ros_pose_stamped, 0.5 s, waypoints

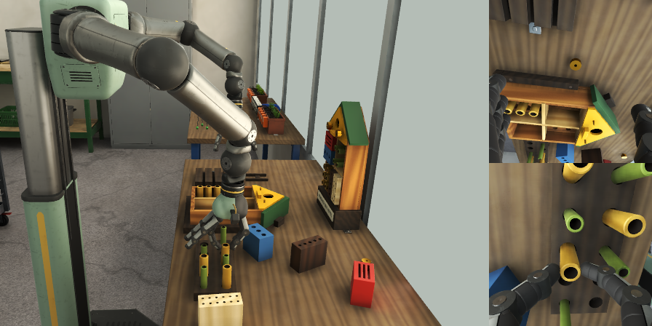R 442 -351 83, -9 -1 -100, -99 -14 9, 18, tips 0 -19 145, 23 101 130, 0 17 146, -23 99 132. L 504 198 181, 2 -30 -95, 100 6 0, 126, tips 0 75 145, 23 -74 147, 0 -74 147, -23 -74 147. Base. Camera 380 -1327 659, 10 94 -33, 100 -9 4
right_pose: {position: {x: 0.4421, y: -0.3510, z: 0.0830}, orientation: {x: 0.754, y: -0.656, z: -0.028, w: 0.034}}
right_gripper: {position: 0.0185}
right_thumb: {thumb_x: 0.0000, thumb_y: -0.0190, thumb_z: 0.1448}
right_index: {index_x: 0.0230, index_y: 0.1014, index_z: 0.1299}
right_middle: {middle_x: 0.0000, middle_y: 0.0172, middle_z: 0.1464}
right_ring: {ring_x: -0.0230, ring_y: 0.0992, ring_z: 0.1322}
left_pose: {position: {x: 0.5040, y: 0.1982, z: 0.1814}, orientation: {x: 0.677, y: 0.719, z: -0.107, w: 0.111}}
left_gripper: {position: 0.1261}
left_thumb: {thumb_x: 0.0000, thumb_y: 0.0754, thumb_z: 0.1448}
left_index: {index_x: 0.0230, index_y: -0.0740, index_z: 0.1470}
left_middle: {middle_x: 0.0000, middle_y: -0.0745, middle_z: 0.1469}
left_ring: {ring_x: -0.0230, ring_y: -0.0740, ring_z: 0.1467}
base: {forward: 0.0000, left: 0.0000, turn_left: 0.000}

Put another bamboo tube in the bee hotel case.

right_pose: {position: {x: 0.4414, y: -0.3466, z: 0.1404}, orientation: {x: 0.778, y: -0.626, z: -0.027, w: 0.035}}
right_gripper: {position: 0.0015}
right_thumb: {thumb_x: 0.0000, thumb_y: -0.0076, thumb_z: 0.1406}
right_index: {index_x: 0.0230, index_y: 0.0890, index_z: 0.1394}
right_middle: {middle_x: 0.0000, middle_y: 0.0022, middle_z: 0.1404}
right_ring: {ring_x: -0.0230, ring_y: 0.0909, ring_z: 0.1393}
left_pose: {position: {x: 0.5040, y: 0.1982, z: 0.1815}, orientation: {x: 0.677, y: 0.719, z: -0.107, w: 0.111}}
left_thumb: {thumb_x: 0.0000, thumb_y: 0.0758, thumb_z: 0.1446}
left_index: {index_x: 0.0230, index_y: -0.0733, index_z: 0.1472}
left_middle: {middle_x: 0.0000, middle_y: -0.0743, middle_z: 0.1469}
left_ring: {ring_x: -0.0230, ring_y: -0.0739, ring_z: 0.1469}
base: {forward: 0.0000, left: -0.0001, turn_left: 0.000}
